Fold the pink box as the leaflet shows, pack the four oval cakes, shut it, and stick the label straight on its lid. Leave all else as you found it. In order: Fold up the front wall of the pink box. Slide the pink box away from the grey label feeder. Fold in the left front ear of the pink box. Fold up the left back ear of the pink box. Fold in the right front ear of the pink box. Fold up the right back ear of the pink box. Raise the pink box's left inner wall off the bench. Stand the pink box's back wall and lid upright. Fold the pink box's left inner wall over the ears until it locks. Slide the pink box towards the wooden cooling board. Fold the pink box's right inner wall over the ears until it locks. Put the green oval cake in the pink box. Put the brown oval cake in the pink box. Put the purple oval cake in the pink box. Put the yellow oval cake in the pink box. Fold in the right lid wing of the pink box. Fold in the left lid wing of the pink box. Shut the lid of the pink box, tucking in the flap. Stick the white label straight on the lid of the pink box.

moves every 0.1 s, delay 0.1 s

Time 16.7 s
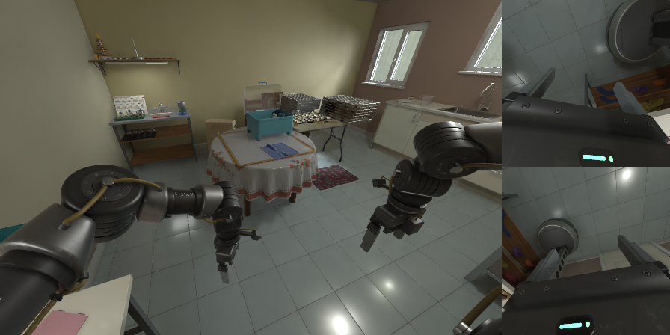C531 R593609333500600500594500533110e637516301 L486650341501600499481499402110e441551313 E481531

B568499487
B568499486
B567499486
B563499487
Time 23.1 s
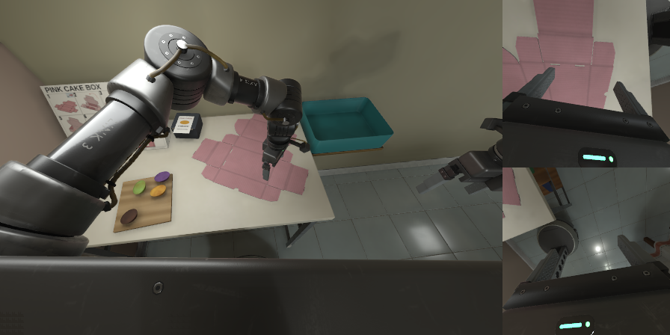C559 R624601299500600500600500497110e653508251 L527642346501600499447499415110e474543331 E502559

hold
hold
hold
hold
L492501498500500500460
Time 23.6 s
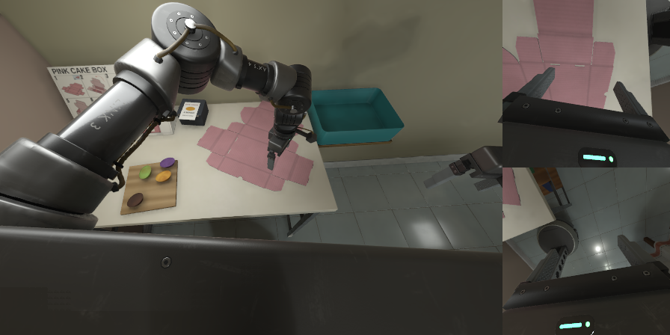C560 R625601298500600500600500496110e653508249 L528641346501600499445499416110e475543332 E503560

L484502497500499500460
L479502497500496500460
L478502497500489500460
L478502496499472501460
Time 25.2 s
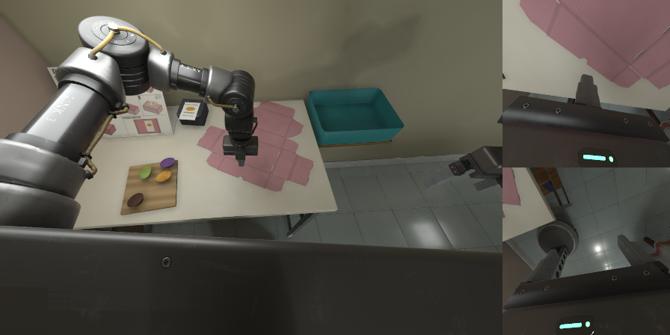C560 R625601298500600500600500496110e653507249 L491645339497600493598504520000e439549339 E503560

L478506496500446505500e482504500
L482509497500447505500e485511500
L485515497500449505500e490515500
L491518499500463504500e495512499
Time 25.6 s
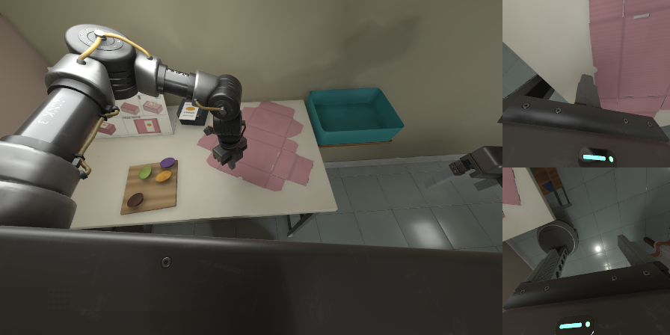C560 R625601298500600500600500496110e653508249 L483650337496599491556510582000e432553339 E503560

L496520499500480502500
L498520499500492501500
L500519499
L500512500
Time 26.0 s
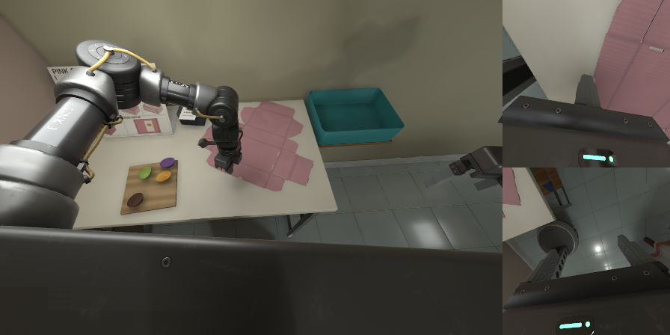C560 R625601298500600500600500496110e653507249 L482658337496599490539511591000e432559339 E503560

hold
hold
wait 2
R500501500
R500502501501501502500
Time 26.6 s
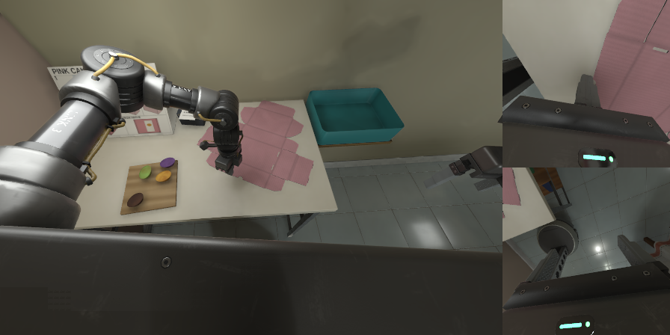C560 R625601298500600500600500496110e653508249 L482659337496599490540511591000e433560339 E503560

R500505501501502504500
R501508502502503505500
R501511503503504507500e508519490
R500514505503505509500e510523488
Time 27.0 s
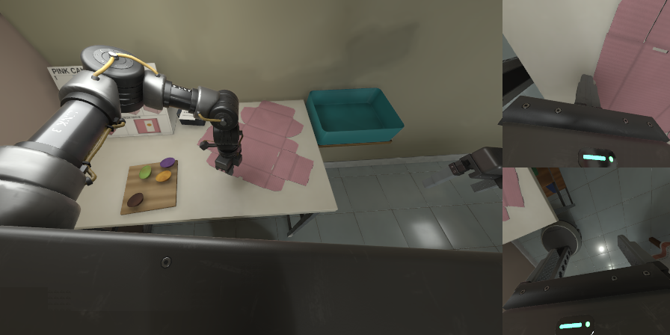C560 R625604299494600502600506492110e656514246 L482659337496599490540511591000e433560339 E503560

R498518506503505511500e511529488
R496522508504505512500
R492526511505505513500
R488530515505504515500e511549493
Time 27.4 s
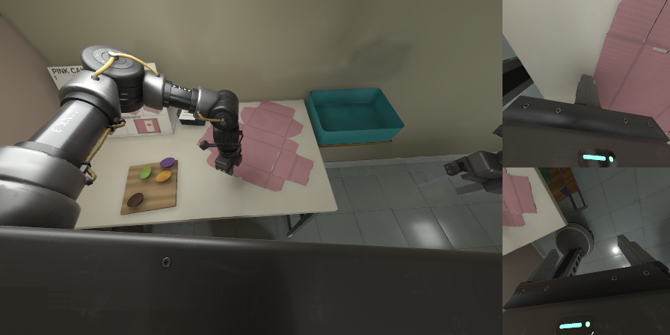C560 R624612302478597508596523486110e661528241 L482659337496599490540511591000e433560339 E503560

R483533518505503516500e508554499
R476535522505502516500e505557505
R469537526505500516500e502558512
R461537529505498516500e497558521
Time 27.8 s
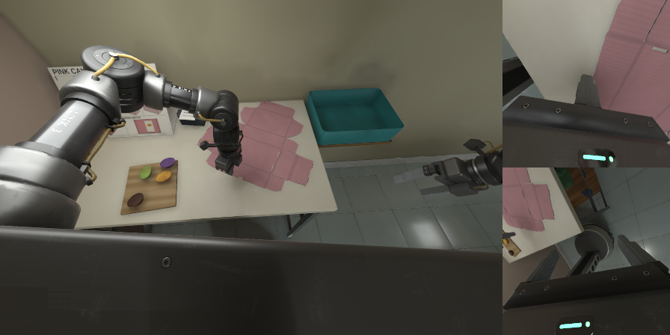C560 R615626310456589516588546485110e663552243 L482659337496599490540511591000e432560339 E503560

R453536533505496515500e492557529
R445535534505494514500e486556537
R437533537505491512500e481550544
R431529537506489510500e475543553
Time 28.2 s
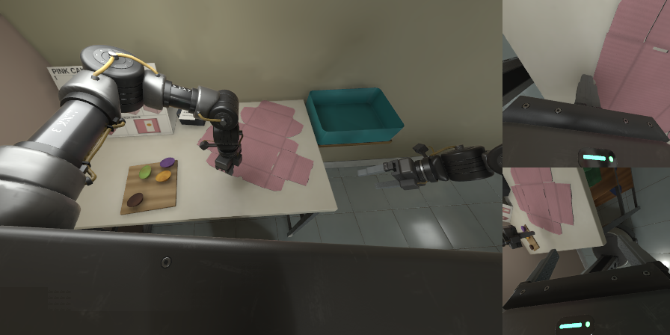C560 R594642324437576517576565495110e658576258 L482659337496599490540511591000e432560339 E503560

R426525536506486508500e470535559
R425520534507484505500e465526562
R426516532508483502500e460515565
R429513529509482499500e456505565
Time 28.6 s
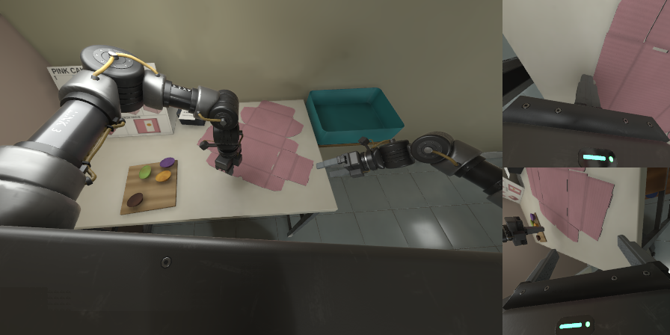C560 R563651338426567508567572517110e643587284 L482659337496599490540511591000e433559339 E503560

R434510526510482496500e454496562
R441507525511482493500e452488559
R448505525513481491500e450480555
R456503525514481490500e450472550
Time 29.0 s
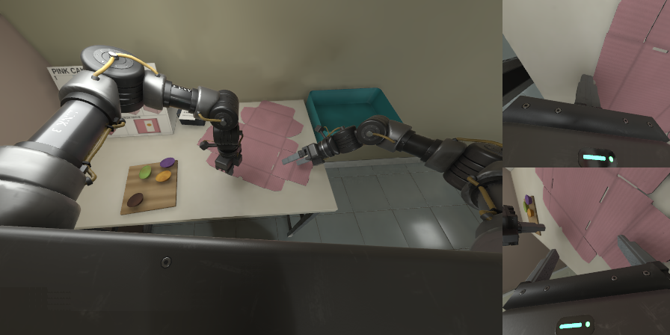C560 R536656350430571499563563545110e622583310 L482659337496599490540511591000e433560339 E503560

R464501526514482488500e450469543
R473498527515484487500e453467536
R479495528515485487500e455466529
R485493529515486488500e459466523
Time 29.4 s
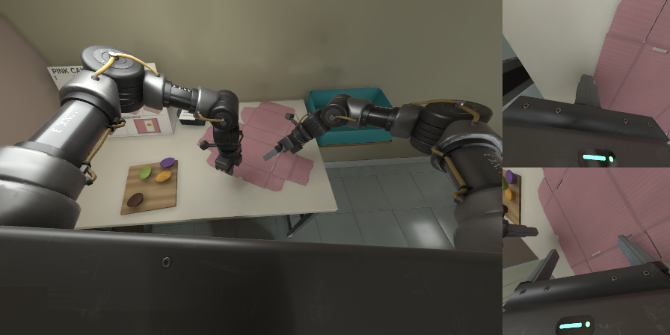C560 R522656361443582499557540572110e602569325 L482659337496599490540511591000e433560338 E503560

R489491529514488488500e462469518
R493489528513489488500e464469514
R495488525512491490500e470471510
R497488522511493492500e476477508
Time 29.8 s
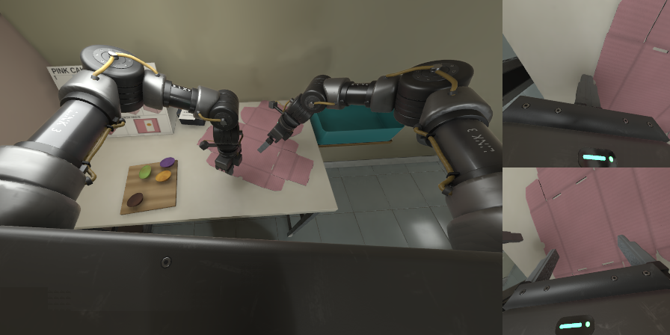C560 R518652373458590507547515587110e587557331 L482659337496599490540511591000e433560338 E503560

R499490518508494493500e480483505
R499491514506496494500e484488504
R499495509504497496500e489492502
R500498504 L500500500
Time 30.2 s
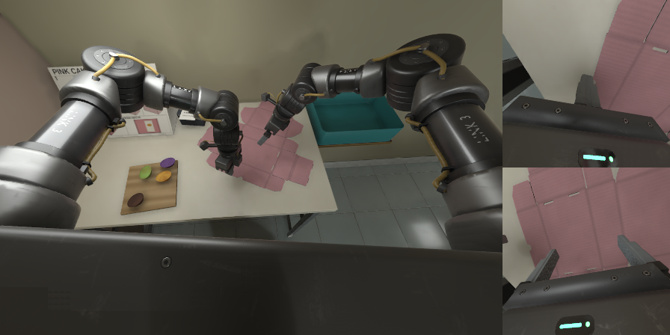C560 R517648380465593514541501591110e580551333 L482659337496599490540511591000e433560339 E503560

R500499501
hold
hold
R500502500500500500490 L500502500
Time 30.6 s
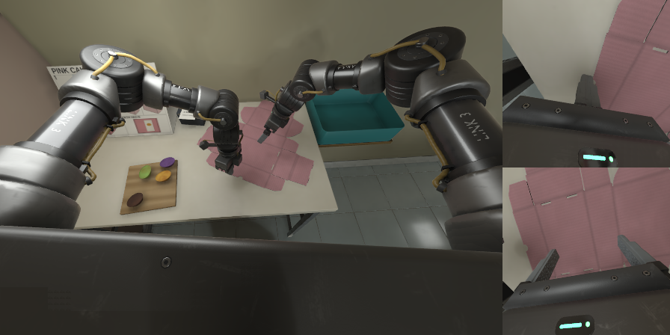C560 R517647381466593515540500592110e579550333 L482658337496599490540511591000e433559339 E503560

R500511500 L499511500
R499522499 L499522499
R499532499 L498527498
R499537499 L498526499
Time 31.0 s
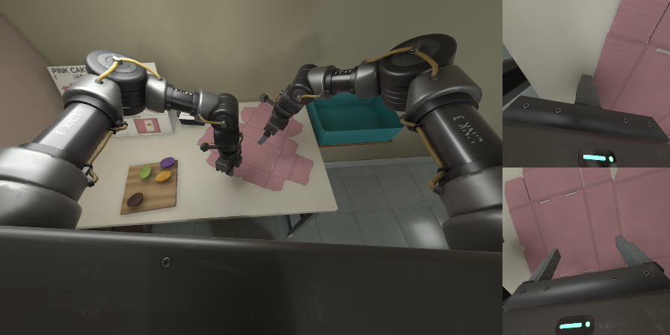C560 R517653381466593515540500592100e578556333 L482665337496599490540511591000e433565338 E503560

R499535499 L499517499
R499529499
R499519499 L500500500501500500500
R499511499
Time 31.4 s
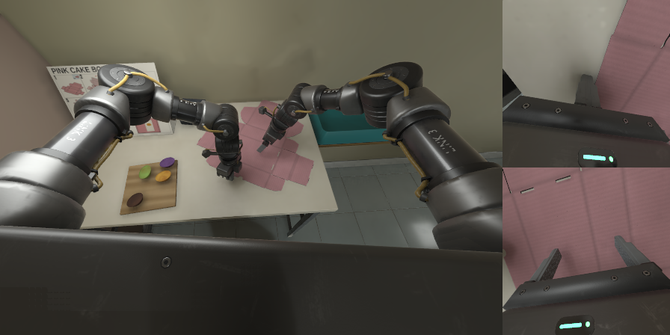C560 R516667380466593514540500592100e574567332 L481670336496599490540511591000e434568337 E503560

R500507500 L500502500
R500508500 L501505501
R500510500 L503504506
R501513500 L505502511
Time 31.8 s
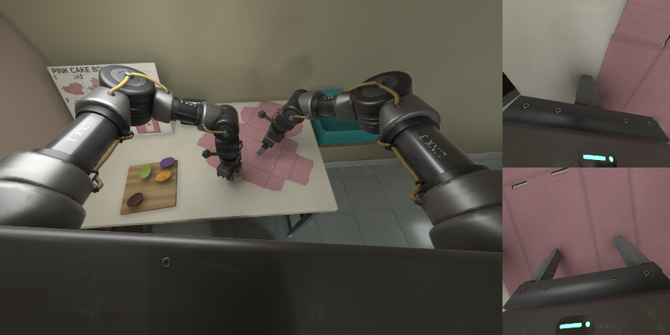C560 R516670381466593515540500592100e574569332 L481671337495599490540511591000e435569338 E503560

L505501512
L503500509
L502498506
L502495505
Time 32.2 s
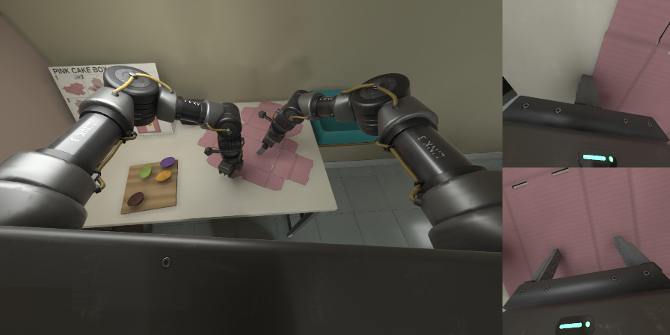C560 R516670382465592515540500592100e574569333 L483671340495599490540511591000e436569339 E503560

L502492506
L502488507e499487502
L503483509501500497500
L505480512501500495500
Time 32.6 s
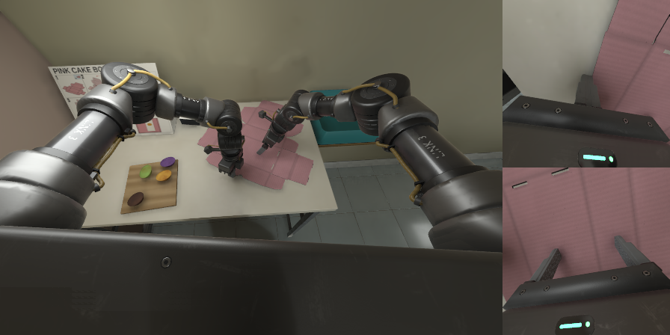C560 R516670382465592515540500592100e573569333 L483668341495599490540511591000e435565339 E503560

L507479517500500490500
L509479523501499486500
L512482530501498483500
L515488536502498483500
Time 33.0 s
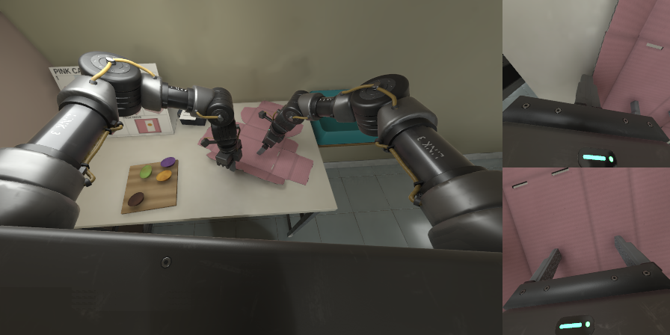C560 R516670382465592515540500592100e574570333 L485659346510599489541506591000e425561339 E503560

L517497540502498485500
L516508539501499488500
L514512534500499491500
L511514526501499494500
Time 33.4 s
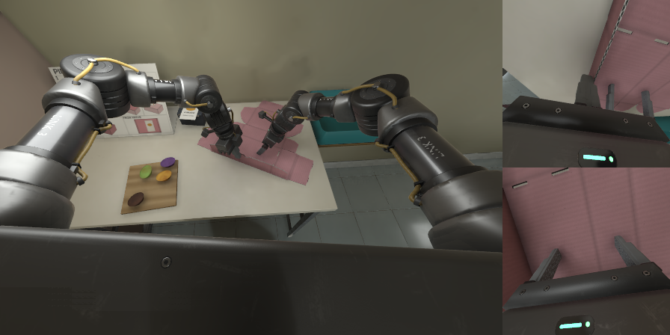C560 R516670382465592515540500592100e573569332 L491657359529595490539497592000e424564338 E503560

R500513500 L507514519501499496500
L504511512
L501498505
L498485499501500501540e495484503
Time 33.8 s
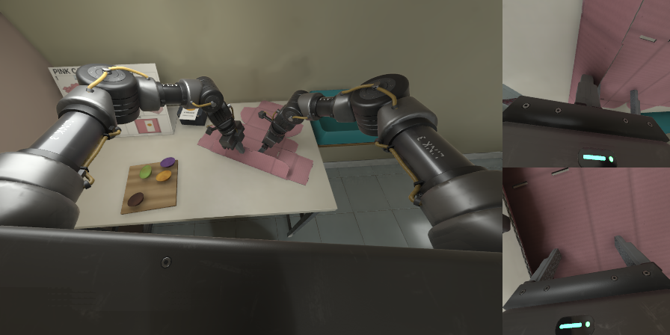C560 R516670382465593515540500592100e573569333 L493661365534594491538495592000e426567338 E503560

L491479491506499505500e484478501
L484482482511498509500e481478500
L481484478513498511500e484480499
L481486479512499512500
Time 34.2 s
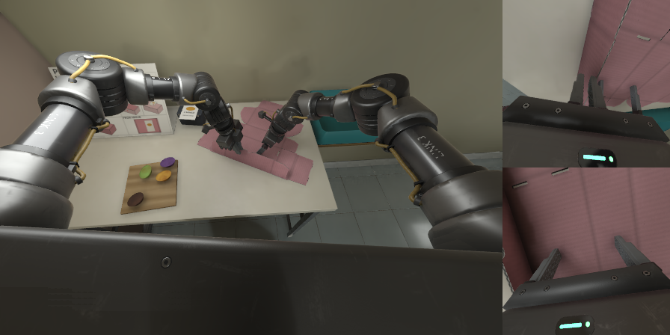C560 R516670382465593515540500592100e573569333 L489653359525597502537488592025e419558338 E503560

L488492487508499508500
R501513499 L496498496
hold
hold
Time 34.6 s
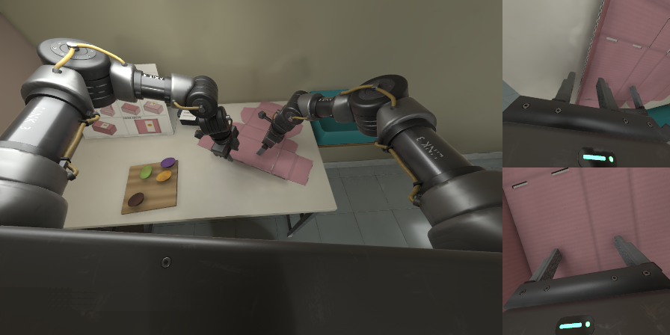C560 R516671382465592515540500592100e573570332 L485650354516598512537482591040e419555338 E503560

hold
hold
L500502503
L500503504
hold
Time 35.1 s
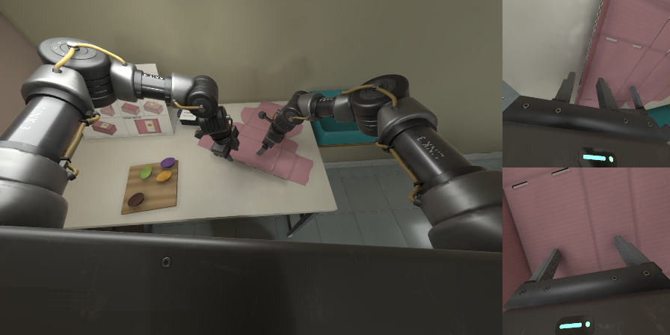C560 R516671382465592515540500592100e573570332 L485650354516598512537483591040e419556338 E503560

hold
hold
R500504500 L500512502502500499500
R500495500 L500524503505500498480
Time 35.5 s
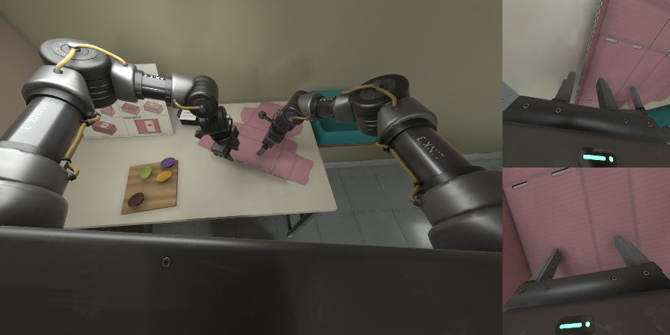C560 R516671381465593515540500592100e573569332 L485652354517598513537481591040e419557338 E503560

R500494500 L501529505508499496500
R500495500 L502525506510499495500
L502515503507499497500
hold
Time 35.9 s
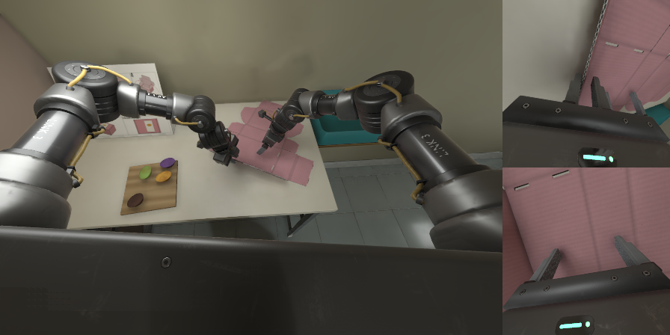C560 R516669381466593515540500592100e575568332 L486662355521595524535470589020e417566335 E503560

hold
L501501501500500500480
hold
hold
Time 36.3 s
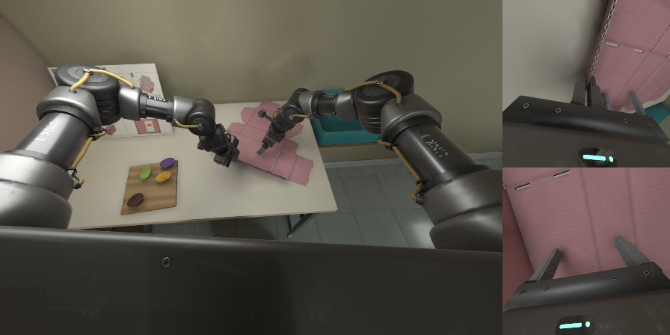C560 R516669381466593515540500592100e574568332 L486662355521595525535469588003e416566335 E503560

hold
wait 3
R500500499 L501500498
R503500493500497500500 L505500489499496500500
R506500485500493500500 L512500478499493499500e514501503
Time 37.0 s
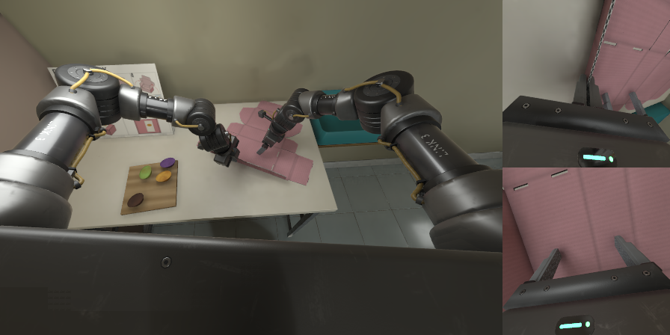C560 R516669380466593515539500592100e575568332 L486662355521595525535469589002e418566335 E503560

R509500477500490500500 L519500466500490499500e525504504
R511499472500488500500 L524500459499488500500
R511499470500487501500 L526500456499487500500
R510500470500487500500e524499495 L525501458499488500500
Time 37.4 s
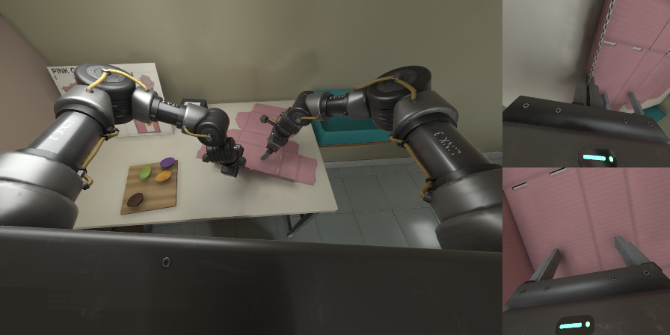C560 R520668370464593509525500597100e584564331 L494661341516595528520469593002e432568337 E503560

R508501474500488500500e518500496 L521501464500489499500
R506501479500491500500 L517500472500492499533
R504500489500495500500 L509500484499496499500
R501500496
